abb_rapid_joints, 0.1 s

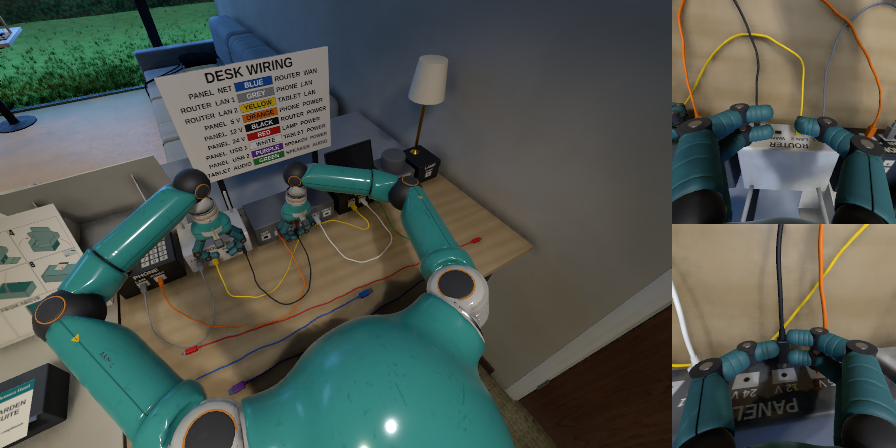R joints 109 51 -63 85 92 -92 -31, 576 -88 33, -1 13 -99, 0 99 13, 6, tips 0 -13 129, 12 10 130, -12 10 130. L joints 120 59 -65 95 100 -102 -27, 533 129 128, 1 -1 -100, 2 100 -1, 20, tips 0 19 130, 12 -18 131, -12 -18 131. Torso joints 339. Base. Camera -46 109 754, 61 -34 -72, -50 -87 -1
T_ROB_R: MoveAbsJ [108.6,50.6,-62.8,85.1,91.5,-91.6,-31.4], vmax, fine, tool0;
T_ROB_R: g_MoveTo 6.3;
T_ROB_R: Set_thumb [0.0,-13.3,129.0];
T_ROB_R: Set_index [11.5,10.2,130.4];
T_ROB_R: Set_middle [-11.5,10.1,130.5];
T_ROB_L: MoveAbsJ [119.9,59.2,-64.8,94.9,99.9,-101.6,-26.6], vmax, fine, tool0;
T_ROB_L: g_MoveTo 20.3;
T_ROB_L: Set_thumb [0.0,19.2,129.6];
T_ROB_L: Set_index [11.5,-18.4,131.0];
T_ROB_L: Set_middle [-11.5,-18.1,130.9];
Set_torso [338.7];
Set_base [0.0,0.0,0.0];

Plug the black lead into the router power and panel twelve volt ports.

T_ROB_R: MoveAbsJ [108.8,50.5,-63.0,84.9,90.8,-91.2,-31.5], vmax, fine, tool0;
T_ROB_R: g_MoveTo 0.0;
T_ROB_R: Set_thumb [0.0,-0.2,121.8];
T_ROB_R: Set_index [11.5,-2.7,121.5];
T_ROB_R: Set_middle [-11.5,-1.6,124.0];
T_ROB_L: Set_thumb [0.0,19.1,129.6];
T_ROB_L: Set_middle [-11.5,-17.7,131.0];
Set_base [0.3,0.0,0.0];
